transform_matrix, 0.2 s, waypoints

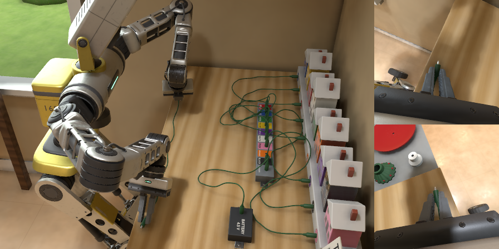R 267 -332 27, -9 -61 -79, -99 15 0, 11. L 264 277 27, -9 55 -83, 98 19 1, 11. Base. Camera 509 -1078 951, -12 78 -61, 99 14 -2
right matrix: -0.115 -0.989 -0.095 0.267 -0.779 0.149 -0.609 -0.332 0.617 0.004 -0.787 0.027; gripper: 0.011
left matrix: -0.163 0.982 -0.094 0.264 0.814 0.188 0.549 0.277 0.557 0.013 -0.830 0.027; gripper: 0.011
base: 0.000 0.000 0.000

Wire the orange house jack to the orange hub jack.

right matrix: -0.013 -1.000 -0.014 0.281 -0.787 0.019 -0.617 -0.320 0.617 0.004 -0.787 0.059; gripper: 0.000
left matrix: -0.253 0.966 -0.060 0.275 0.850 0.251 0.463 0.263 0.462 0.066 -0.884 0.052; gripper: 0.000
